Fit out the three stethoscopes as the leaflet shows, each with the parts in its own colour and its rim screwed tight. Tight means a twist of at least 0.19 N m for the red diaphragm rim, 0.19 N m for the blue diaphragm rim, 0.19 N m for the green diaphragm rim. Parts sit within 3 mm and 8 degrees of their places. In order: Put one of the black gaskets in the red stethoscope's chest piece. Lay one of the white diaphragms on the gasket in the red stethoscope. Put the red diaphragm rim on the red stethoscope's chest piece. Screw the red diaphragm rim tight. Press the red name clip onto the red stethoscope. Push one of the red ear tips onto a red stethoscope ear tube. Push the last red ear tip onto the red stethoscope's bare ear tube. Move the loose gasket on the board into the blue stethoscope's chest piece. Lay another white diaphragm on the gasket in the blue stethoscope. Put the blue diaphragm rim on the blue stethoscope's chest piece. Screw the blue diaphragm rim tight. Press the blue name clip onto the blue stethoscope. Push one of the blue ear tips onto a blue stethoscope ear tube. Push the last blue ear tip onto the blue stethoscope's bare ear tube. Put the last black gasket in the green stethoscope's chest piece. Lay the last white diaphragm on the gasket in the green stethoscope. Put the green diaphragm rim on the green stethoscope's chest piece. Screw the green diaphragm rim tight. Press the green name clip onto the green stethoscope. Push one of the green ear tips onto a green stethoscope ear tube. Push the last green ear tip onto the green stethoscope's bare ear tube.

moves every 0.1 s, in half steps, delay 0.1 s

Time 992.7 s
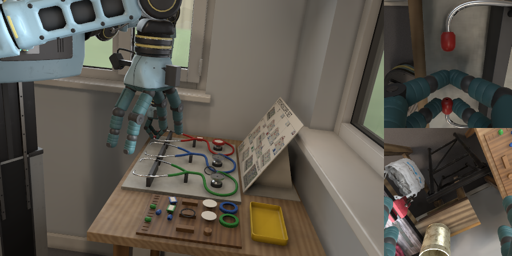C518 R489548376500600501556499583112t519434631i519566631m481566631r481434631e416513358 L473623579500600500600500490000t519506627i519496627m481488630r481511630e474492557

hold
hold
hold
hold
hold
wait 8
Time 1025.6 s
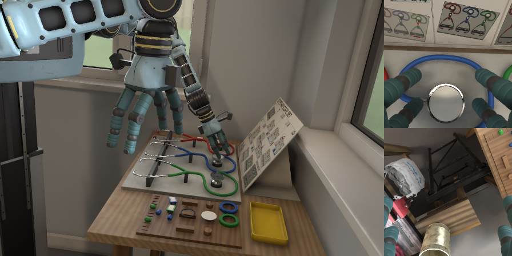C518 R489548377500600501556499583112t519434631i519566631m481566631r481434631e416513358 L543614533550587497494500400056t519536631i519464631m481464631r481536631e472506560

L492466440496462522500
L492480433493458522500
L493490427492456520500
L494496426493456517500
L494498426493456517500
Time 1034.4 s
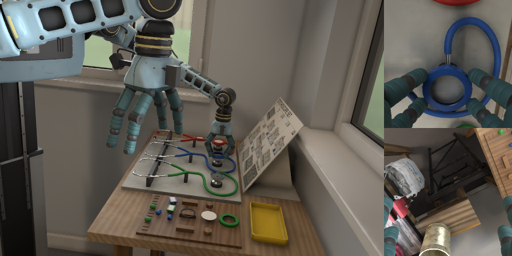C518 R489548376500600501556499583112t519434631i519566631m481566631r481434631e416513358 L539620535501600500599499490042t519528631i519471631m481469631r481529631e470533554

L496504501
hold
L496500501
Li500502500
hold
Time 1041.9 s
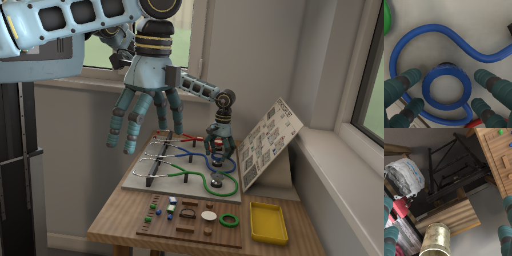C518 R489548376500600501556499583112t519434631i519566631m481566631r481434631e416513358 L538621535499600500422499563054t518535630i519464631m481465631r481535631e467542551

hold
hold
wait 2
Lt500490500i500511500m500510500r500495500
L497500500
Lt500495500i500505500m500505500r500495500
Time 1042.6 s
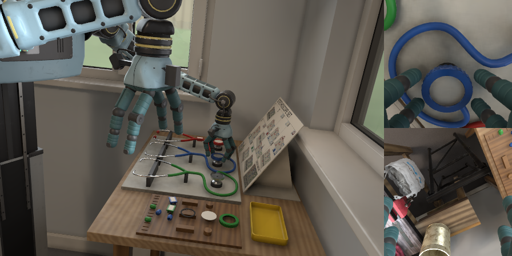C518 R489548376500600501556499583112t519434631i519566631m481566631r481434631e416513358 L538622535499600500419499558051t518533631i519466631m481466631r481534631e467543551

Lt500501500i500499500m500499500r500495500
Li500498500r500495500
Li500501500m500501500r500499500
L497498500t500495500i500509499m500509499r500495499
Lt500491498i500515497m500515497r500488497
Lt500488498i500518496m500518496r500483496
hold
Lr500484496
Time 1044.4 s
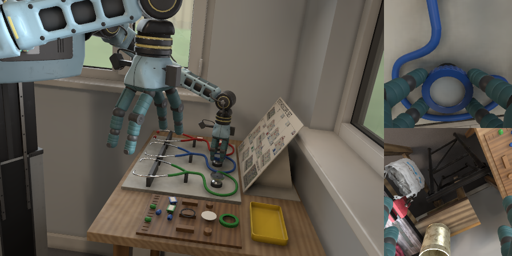C518 R489548376500600501556499583112t519434631i519566631m481566631r481434631e416513358 L539622535500600501535499594040t519528631i519471631m481472631r481527631e469538552

L494496499500644500500
L494496502500644500500
L494496502500642500500
L496496501500642500500
L496496501500644500500
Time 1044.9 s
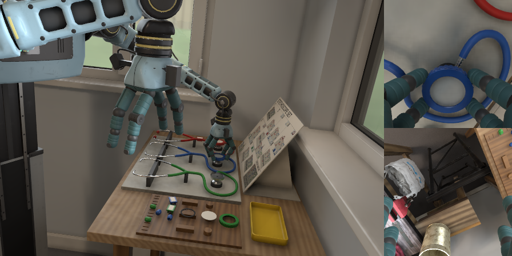C518 R489548376500600501556499583112t519434631i519566631m481566631r481434631e416513358 L539622535500600500597500524040t519528631i519471631m481472631r481527631e470535553

L496496501500644500500
L496496501500644500500e502498499
L496496501500644500500
L496496501500644500500
L497496502500644500500
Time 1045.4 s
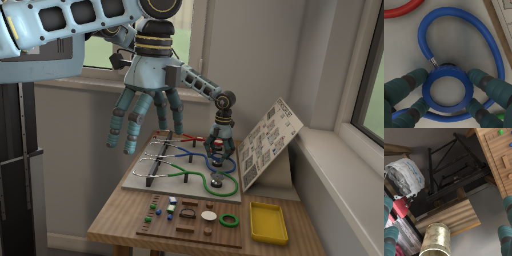C518 R489548376500600501556499583112t519434631i519566631m481566631r481434631e416513358 L539622535500600500575500433040t519528631i519471631m481472631r481527631e471533554

L497496502500644500500
L497496502500644500500
L497496502500644500500
L497496502500642500500
L497496502500642500500
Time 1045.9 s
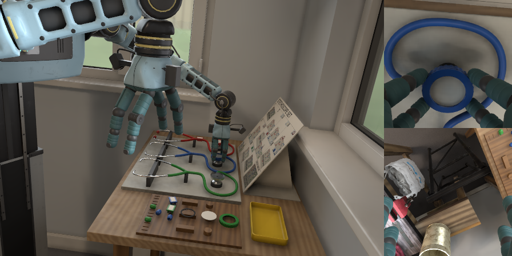C518 R489548376500600501556499583112t519434631i519566631m481566631r481434631e416513358 L539622534499600500487500401040t519528631i519471631m481472631r481527631e472531554

L498496501500644500500
L498496501500644500500
L497496500500644500500
L497496500500644500500
L497496500500644500500
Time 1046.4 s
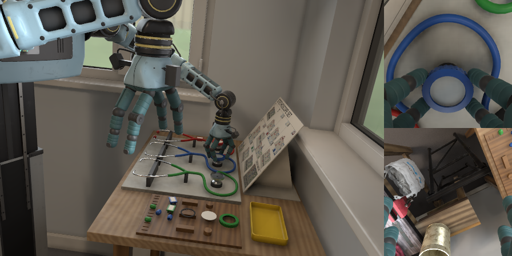C518 R489548377500600501556499583112t519434631i519566631m481566631r481434631e416513358 L538622535499600500411500455040t519528631i519471631m481472631r481527631e473530554

L497496500500620500500
L497496500500578500500
L497496500500540500500
hold
hold
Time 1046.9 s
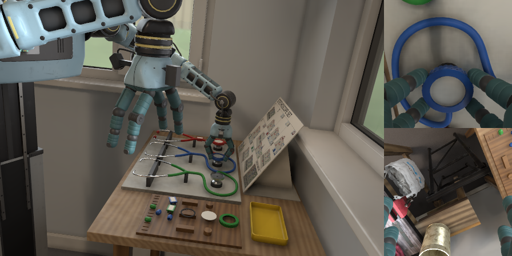C518 R489548377500600501556499583112t519434631i519566631m481566631r481434631e416513358 L538622535499600501401499516040t519528631i519471631m481472631r481527631e473529554

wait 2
Lt500495498i500508498m500508498r500492498
Lt500499500i500499500m500499500r500499500
Lt500502500i500498500m500498500r500502500
Lt500504500i500496500m500496500r500504500
Lt500506500i500495500m500494500r500506500
Lt500506500i500495500m500494500r500507500
Lt500503500i500497500m500497500r500504500
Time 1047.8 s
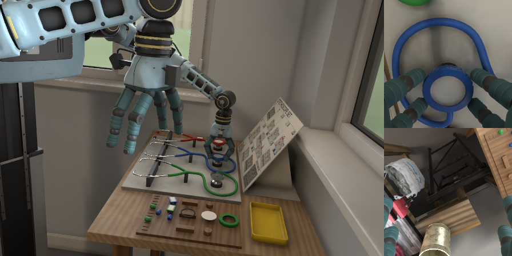C518 R489548376500600501556499583112t519434631i519566631m481566631r481434631e416513358 L538622535499600501401499517048t519532631i519468631m481468631r481531631e473529554

Li500499500
L496494501500494500500t499500500
L496488501500482500500e496502501
L496484501500454500500
L497488500500416500500
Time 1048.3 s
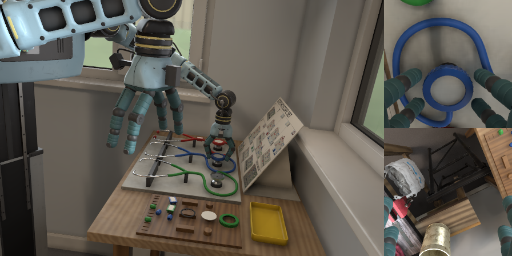C518 R489548376500600501556499583112t519434631i519566631m481566631r481434631e416513358 L538622535499600501401499514053t518535631i519465631m481465631r481535631e473529554

L497492500500382500500
L497496500500362500500
L497498500500352500500
L496498498500350500500
L496498498502348499500
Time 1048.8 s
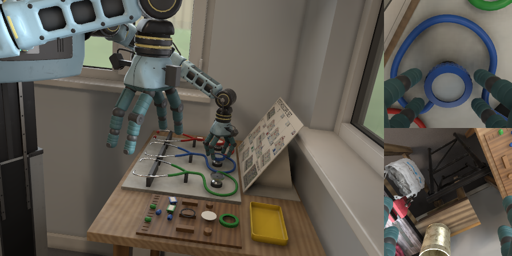C518 R489548376500600501556499583112t519434631i519566631m481566631r481434631e416513358 L538620535499600500417499444053t518535631i519465631m481465631r481535631e473529554

L496498498502348499500
L497496500502348499500e494512499
L497496500499348498500
L496498501500348500500
L496498501500350500500
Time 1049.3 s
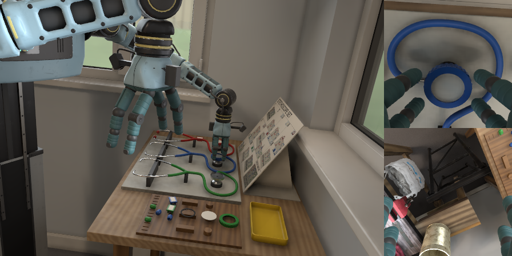C518 R489548376500600501556499583112t519434631i519566631m481566631r481434631e416513358 L539620534499600499505499400053t518535631i519465631m481465631r481535631e472530555

L496498501500350500500
L497498500502348499500
L497498500502348499500
L497498500500348500500
L497498500500348500500e495518493
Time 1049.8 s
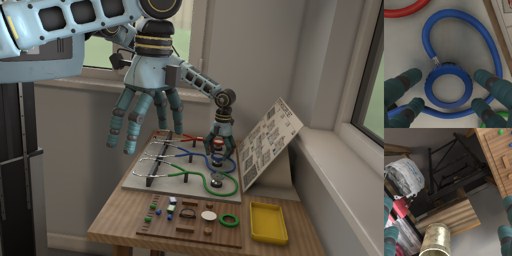C518 R489548376500600501556499583112t519434631i519566631m481566631r481434631e416513358 L539620535500600499588499452053t518535631i519465631m481465631r481535631e471531555

L497498500500348500500
L496498501500348500500
L496498501500348500500
L497496500500350500500
L496498498500350500500e494520492
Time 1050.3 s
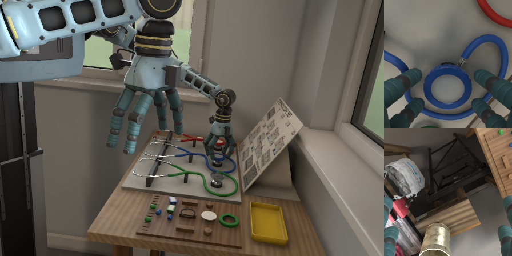C518 R489548376500600501556499583112t519434631i519566631m481566631r481434631e416513358 L539620535501600500586499551053t518535631i519465631m481465631r481535631e470533554

L496498498500348500500
L496498498500348500500
L497502500500366500500
L497508500500400500500
L497512502500436500500
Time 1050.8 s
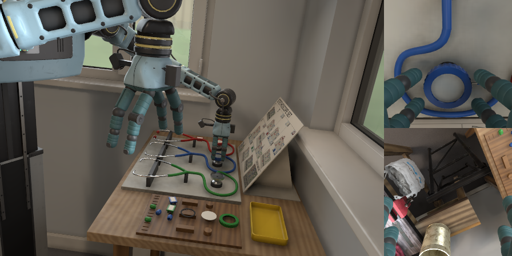C518 R489548376500600501556499583112t519434631i519566631m481566631r481434631e416513358 L538620535500600500503500600053t518535631i519465631m481465631r481535631e469536553

hold
hold
hold
hold
hold
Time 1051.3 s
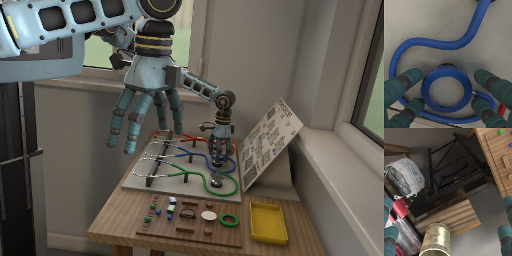C518 R489548376500600501556499583112t519434631i519566631m481566631r481434631e416513358 L538622536500600501475499597053t518535631i519465631m481465631r481535631e469538552

Lt500495500i500506500m500505500r500494500
Li500510500r500490500
Li500505500m500505500r500495500
Lt500495500i500499500m500505500r500495500
L497498500t500495500i500499500m500501500r500499500
Lt501500500i500501500
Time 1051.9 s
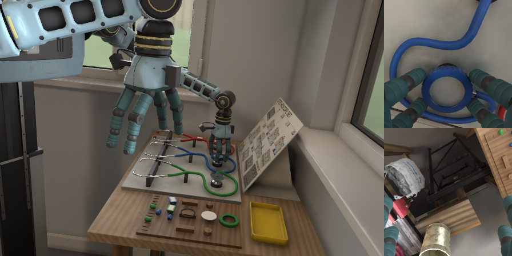C518 R489548376500600501556499583112t519434631i519566631m481566631r481434631e416513358 L538622535500600501475499597044t518528631i519468631m481469631r481529631e469538552

Lt500497500i500509499m500508499r500493499
Lt500493498i500516497m500515497r500486497
Lt500489497i500519495m500519495r500482495
hold
Lm500516496
Li500516496
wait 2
L497496500500542500500
L497496500500586500500
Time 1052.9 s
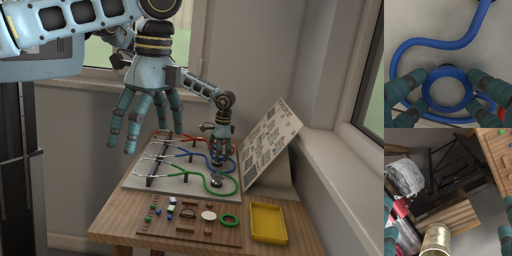C518 R489548376500600501556499583112t519434631i519566631m481566631r481434631e416513358 L538622535500600501476500597040t519527630i519471631m481472631r481527631e469538552

L497496500500622500500
L494496499500638500500
L494496499500642500500
L496496501500644500500e506494501
L496496501500646500500
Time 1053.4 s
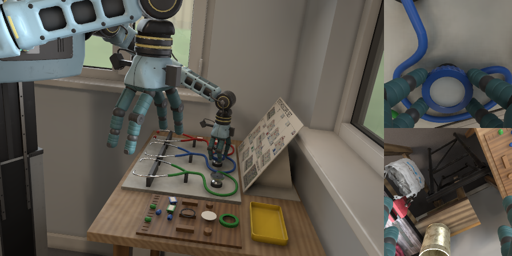C518 R489548376500600501556499583112t519434631i519566631m481566631r481434631e416513358 L539622535500600500554500584040t519527630i519471631m481472631r481527631e470536553

L496496501500646500500
L496496501500646500500
L496496501500646500500
L496496501500644500500
L494496502499644498500
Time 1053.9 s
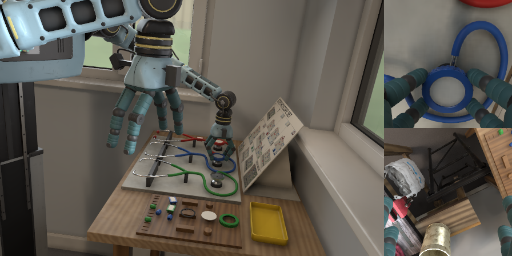C518 R489548376500600501556499583112t519434631i519566631m481566631r481434631e416513358 L539622535500600500600500501040t519527630i519471631m481472631r481527631e471534553

L494496502499644498500
L496496501500646500500
L497496502502646499500
L497496502500638500500
L497496502500602500500
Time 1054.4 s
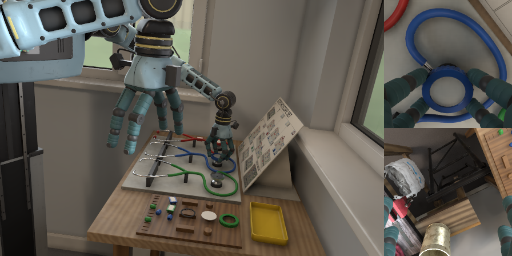C518 R489548376500600501556499583112t519434631i519566631m481566631r481434631e416513358 L539622535500600499557500418040t519527630i519472631m481472631r481527631e472532554

hold
hold
hold
hold
hold
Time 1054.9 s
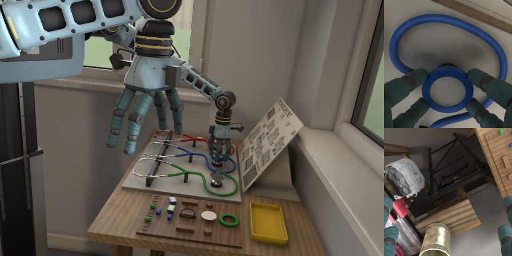C518 R489548376500600501556499583112t519434631i519566631m481566631r481434631e416513358 L539622534499600499525500403040t519527630i519472631m481472631r481527631e472531554

L497496502499532498500
L496496501499562498500
L496496501500582500500t499491498i501516496m501515496r501483495
L496496501500586500500i501516496m501515496r501483495e499504498
L496496501500584500500i501516496m501515496r501483495
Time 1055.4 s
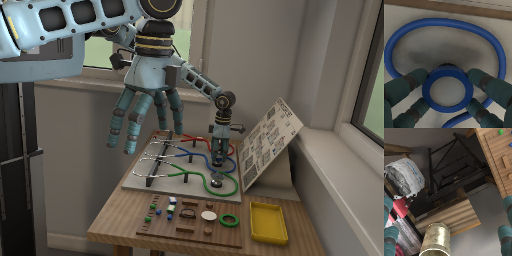C518 R489548376500600501556499583112t519434631i519566631m481566631r481434631e416513358 L539622534499600499495499400040t519527630i519472631m481472631r481527631e472530554

L496496501500576500500i501516496m501515496r501483495
L496496501500556500500i501516496m501515496r501482495
Li502516496m502514496r502483495
Li502517496m502514496r502483495
Li502517496m502514497r502483495
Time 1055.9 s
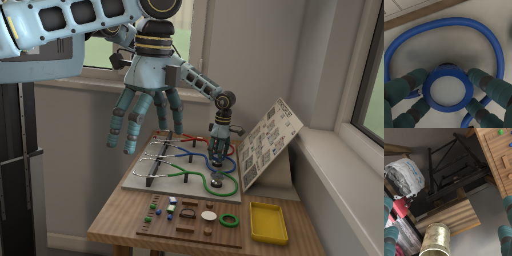C518 R489548376500600501556499583112t519434631i519566631m481566631r481434631e416513358 L538622534499600499458499409040t519527630i519471631m481473631r481527631e472531554

Li502517496m502514497r502483495
Li502516496m502514497r502483495
L497496500500506497500i502516496m502514496r502483495
L497496500500512497500i502517496m502514496r502483495
L497496500500520500500i502517496m502514496r502483495
Li502517496m502514496r502483495
L497496500500514500500i502517496m502513497r502483495
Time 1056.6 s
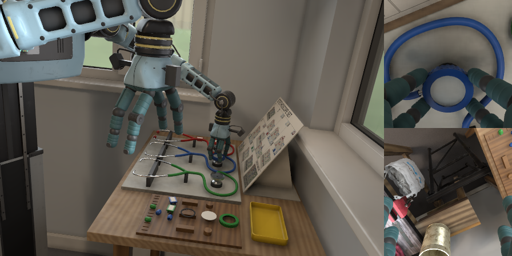C518 R489548376500600501556499583112t519434631i519566631m481566631r481434631e416513358 L538622534500600500454499411040t520527630i519471631m481473631r481527631e472530554

Li502517496m502513497r502483496
Li502517496m502513497r502484496
Li502517496m502513497r502484496
Li502517496m502513497r502484496
Lt499493499i502513497m502510498r502488497
L498496501500502500500t500498499i501505499m501503499r501496499
L498492501500500500500t500501500i500499500m500499500r500501500
L497472500t500503500i500497500m500497500r500503500
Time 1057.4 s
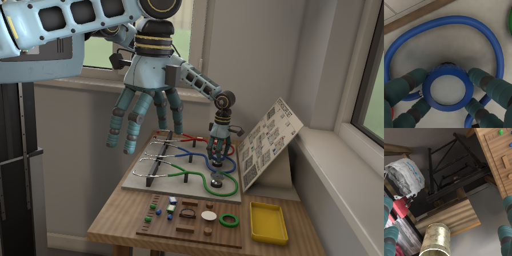C518 R488548376500600501556499583112t519434631i519566631m481566631r481434631e416513358 L538622535499600500451499413042t520528631i519470631m481473631r481527631e472530554

L494454492499502498500t500505500i500495500m500495500r500505500
L481448467497512495500t499505500i500495500m500493500r500506500
L465456436491522491500i500497500m500494500
L450468408489532488500m500496500r500503500
L439478389486536488500
